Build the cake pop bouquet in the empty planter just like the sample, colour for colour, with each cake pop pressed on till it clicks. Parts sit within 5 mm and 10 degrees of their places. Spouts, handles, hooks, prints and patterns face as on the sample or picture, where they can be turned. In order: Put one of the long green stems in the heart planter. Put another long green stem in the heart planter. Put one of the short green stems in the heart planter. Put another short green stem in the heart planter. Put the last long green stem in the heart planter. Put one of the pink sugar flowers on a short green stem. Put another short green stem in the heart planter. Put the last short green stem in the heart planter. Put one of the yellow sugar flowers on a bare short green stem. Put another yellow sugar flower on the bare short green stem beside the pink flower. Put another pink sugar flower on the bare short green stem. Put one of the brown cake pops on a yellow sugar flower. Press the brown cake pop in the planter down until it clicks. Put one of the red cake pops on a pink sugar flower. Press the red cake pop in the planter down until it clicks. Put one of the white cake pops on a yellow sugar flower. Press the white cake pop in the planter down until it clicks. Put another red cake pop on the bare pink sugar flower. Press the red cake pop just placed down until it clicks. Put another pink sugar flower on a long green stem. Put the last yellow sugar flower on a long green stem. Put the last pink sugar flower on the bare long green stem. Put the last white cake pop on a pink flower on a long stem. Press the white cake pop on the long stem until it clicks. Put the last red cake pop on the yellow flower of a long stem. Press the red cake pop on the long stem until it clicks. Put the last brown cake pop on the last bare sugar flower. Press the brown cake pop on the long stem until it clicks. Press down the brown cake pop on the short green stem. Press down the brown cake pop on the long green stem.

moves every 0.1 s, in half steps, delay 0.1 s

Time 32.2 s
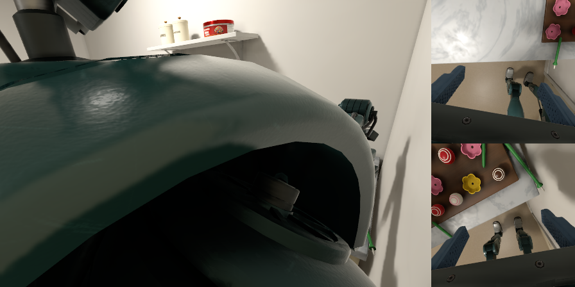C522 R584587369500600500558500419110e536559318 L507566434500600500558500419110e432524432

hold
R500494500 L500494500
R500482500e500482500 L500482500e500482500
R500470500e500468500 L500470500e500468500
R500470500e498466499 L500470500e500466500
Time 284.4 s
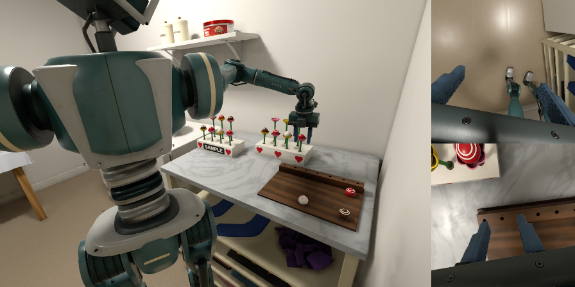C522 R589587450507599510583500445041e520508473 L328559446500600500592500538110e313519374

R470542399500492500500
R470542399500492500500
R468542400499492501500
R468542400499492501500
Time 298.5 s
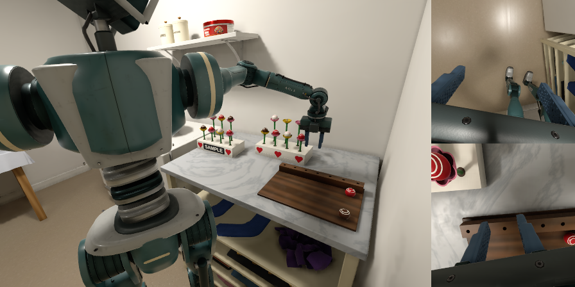C522 R603592447506599511585501448041e534512467 L327559446500600500592500538110e313518374

R535538400499492499500e571508446
R535538400499494499500e568510438
R533538402500494500500e565514432 Le500502500
R532536406500494500500
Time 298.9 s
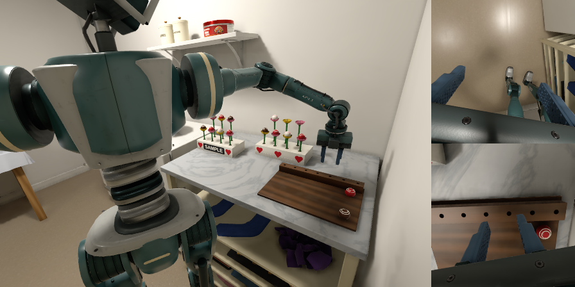C522 R610601425505599511588500452041e549514455 L327559446500600500592500538110e313519374

R529530417
R523524434500496500500
R515516455
R509510475499498499500
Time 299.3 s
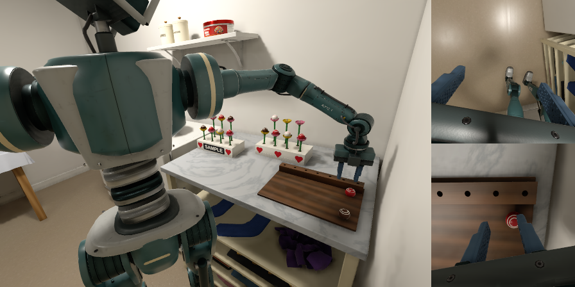C522 R616608407504599511590501456041e561516440 L328559446500600501592500538110e313519374

R503504489
R501502499
hold
hold
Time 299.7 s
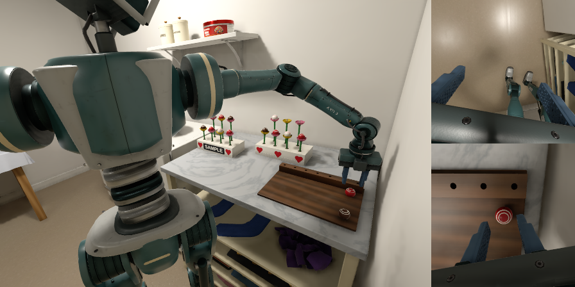C522 R618609404505599511590500457041e563517437 L327559446500600500592500538110e313519374

R500510500
R499522501
R500534500
R501542501501500499497
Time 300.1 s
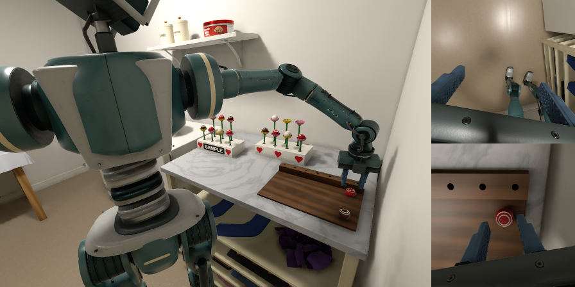C522 R617613404505599511590500457041e564517435 L327559446500600500592500538110e313519374

R501536501
R500524500500500500497
hold
R500502500500500500497
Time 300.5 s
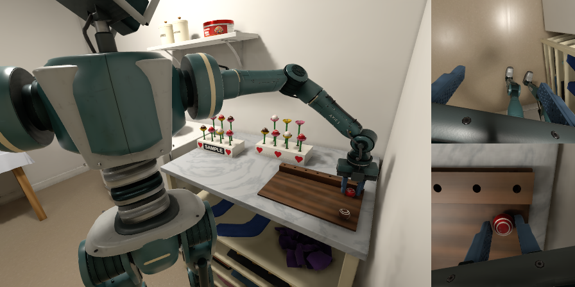C522 R618619404505599511590500457035e566517430 L328559446500600500592500538110e313519374

hold
R500500500500500500497
hold
R500500500500500500497
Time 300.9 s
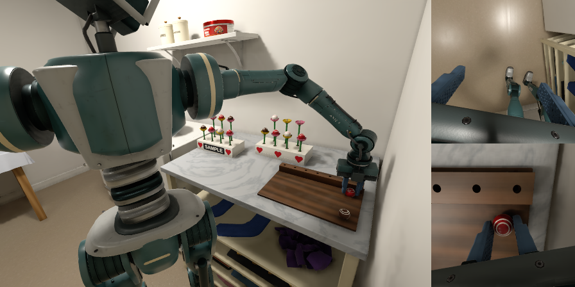C522 R618619404505599511590500457029e566517430 L327559446500600500592500538110e313519374

R500498500
R500490500
R500476500500500500497e495492515
R498452504e487490532
R495434515e478490549
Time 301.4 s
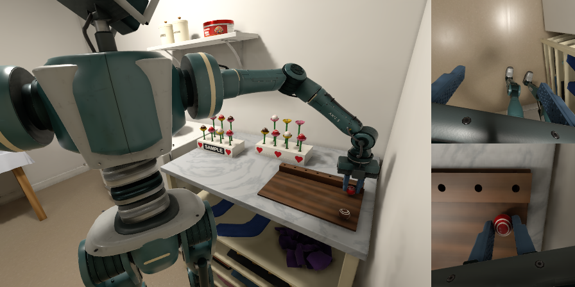C522 R618615404505599511590500457027e565517431 L328559446500600500592500538110e313518374

R489430544500504500497e462490570
R483434575500506500500e449486579 Le499498499
R478442596500508500500
R476448606500508500500
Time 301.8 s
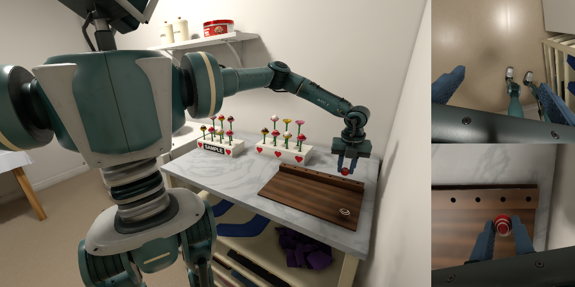C522 R615600416506599511589500454026e557514446 L328559446500600500592500538110e313518374

R475452607500508503500
R476452606500508503497
R476452606500508500500
R475454607500508500500
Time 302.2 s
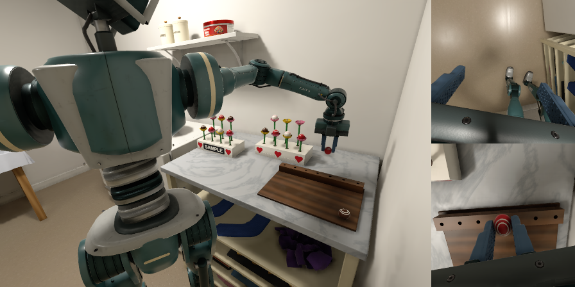C522 R610589439506599510586500448025e543511461 L328559446500600500592500538110e313518374

R476454606500508500500
R476452606500508500500
R476452606501508501500
R478454607501508501500e460480516
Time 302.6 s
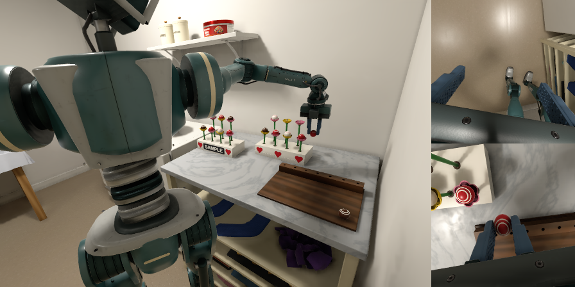C522 R604579463507599510582500443025e530508469 L328559446500600500592500538110e313518374

R476458608500508500500
R475462610500508500500
R475472610500508500500
R476480608500506500500
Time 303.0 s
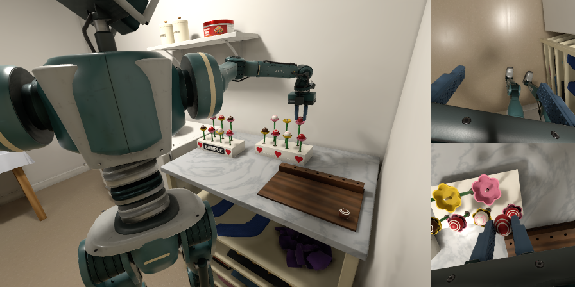C522 R599570487507599509579500438025e522506473 L327559446500600500592500538110e313518374

R478488596501506499500
R483494577
R489498555501502501500
R494500531
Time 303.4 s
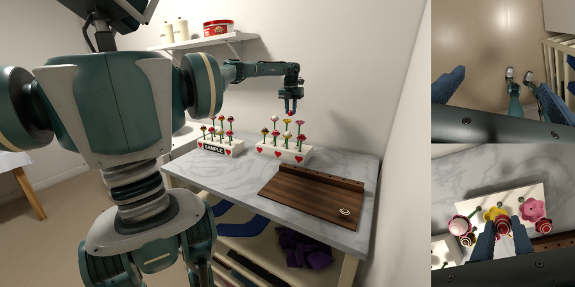C522 R594567506508599509576500436025e520508473 L327559446500600500592500538110e313518374

R497500514
hold
hold
hold
R499502499501500499500
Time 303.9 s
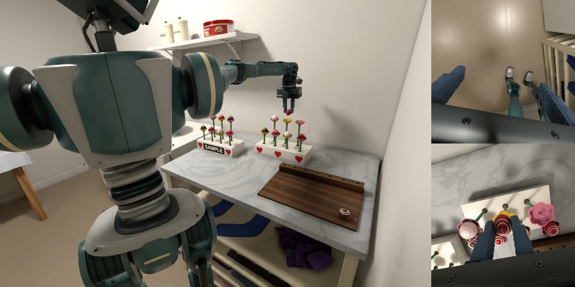C522 R594567509507599509576500435025e522509473 L327559446500600500592500538110e313518374

R496504496e493492504
R496506493
R496506493
R494508494
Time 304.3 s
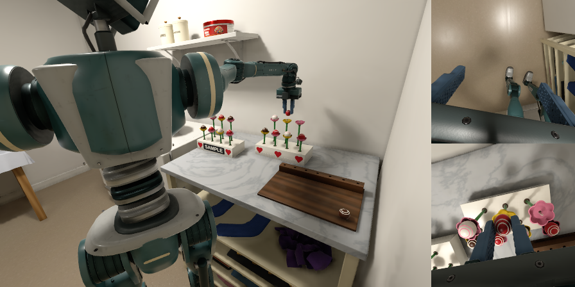C522 R593568508508599510576500435025e520508473 L327559446500600500592500538110e313518374

R494508494
R494506494
R494506494
R497510497500500500507
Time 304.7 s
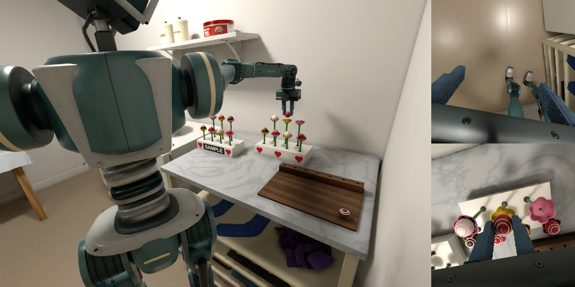C522 R592570507508599510576500435027e518508474 L328559446500600500592500538110e313518374

R500512500500500500507
R500512500
R500510500500500500507
R500510500
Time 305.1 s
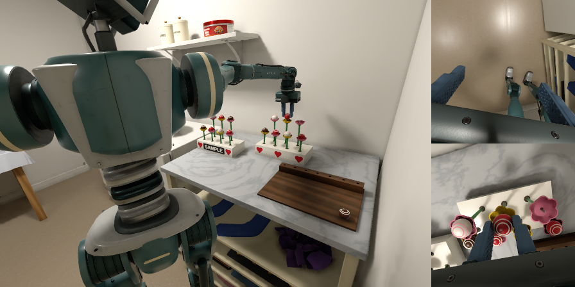C522 R592572507508599510576500435029e518509474 L328559446500600500592500538110e313518374

R500510500
R500512500500500500507
R500512500
R500510500
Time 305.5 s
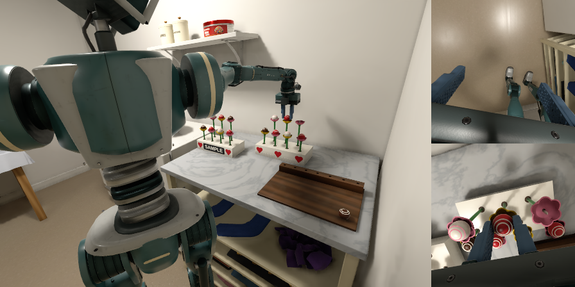C522 R592574507508599510576500435030e518511474 L328559446500600500592500538110e313518374

R500508500
R500500500
hold
hold
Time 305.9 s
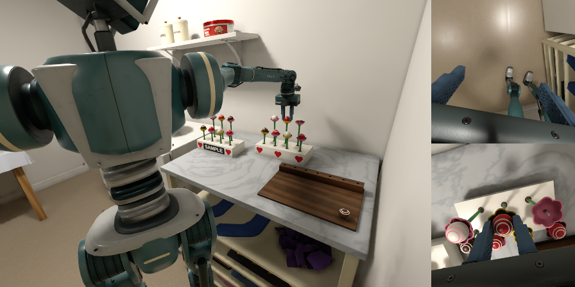C522 R592575507508599510576500435030e518511474 L327559446500600501592500538110e313518374

hold
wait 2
R500500500500500500510
hold
hold
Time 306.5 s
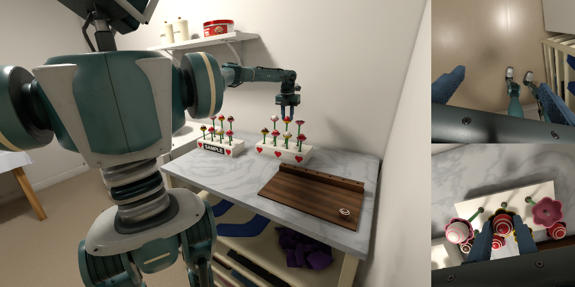C522 R592575507508599510576500435036e518511474 L327559446500600500592500538110e313518374

hold
hold
R500492500
R500482500
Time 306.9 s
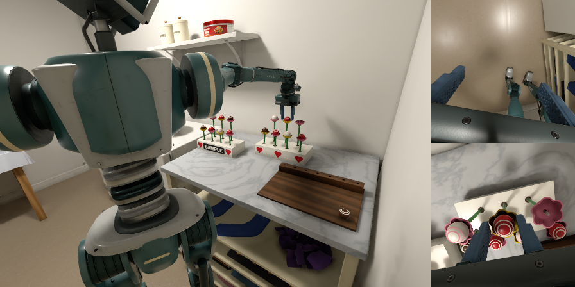C522 R592575507508599510576500435040e518511474 L328559446500600500592500538110e313518374

R499476499
R497476497
R497484497
hold
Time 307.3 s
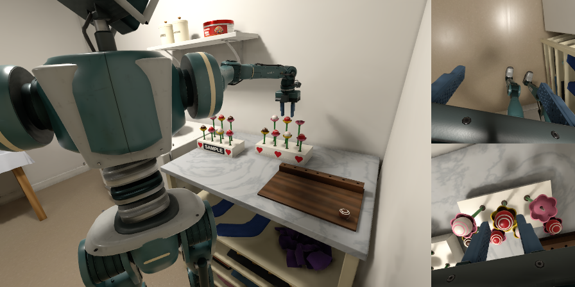C522 R591570506508599510576500435040e517509474 L327559446500600500592500538110e313518374

hold
R500500500499502501473
hold
R501500499500500500500
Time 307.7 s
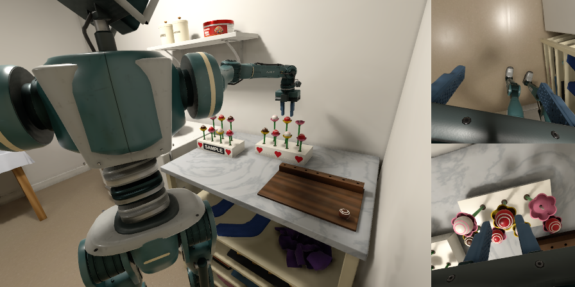C522 R591570506508599509576500435031e517509474 L328559446500600500592500538110e313518374

hold
hold
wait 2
R499506501
R499514501
